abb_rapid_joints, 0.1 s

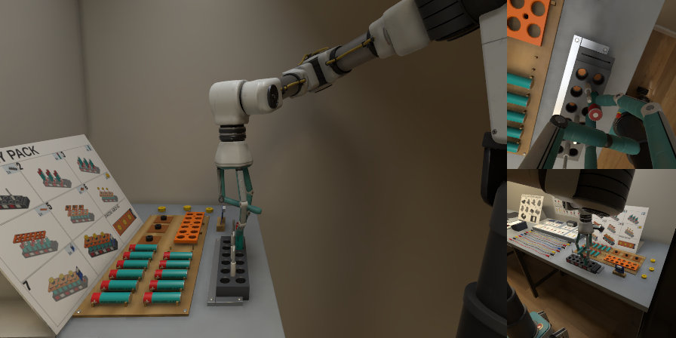R joints 57 70 -85 128 70 -78 -110, 389 -303 82, -8 3 -100, -98 20 9, 42, tips 0 53 154, 13 5 202, -14 7 202. Torso joints 519. Base. Camera 405 304 351, -8 -98 -21, -100 7 5
MoveAbsJ [57.3,70.3,-84.8,127.6,70.1,-77.8,-109.7], vmax, fine, tool0;
g_MoveTo 42.4;
Set_thumb [0.0,53.2,154.1];
Set_index [13.4,5.2,201.7];
Set_middle [-13.8,6.5,202.4];
Set_torso [519.1];
Set_base [0.0,0.0,0.0];

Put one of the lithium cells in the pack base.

MoveAbsJ [56.3,69.5,-86.0,126.3,68.5,-76.2,-109.7], vmax, fine, tool0;
g_MoveTo 27.4;
Set_thumb [0.0,53.2,153.9];
Set_index [6.8,4.3,200.1];
Set_middle [-7.4,5.5,200.2];
Set_base [0.0,-0.1,0.0];
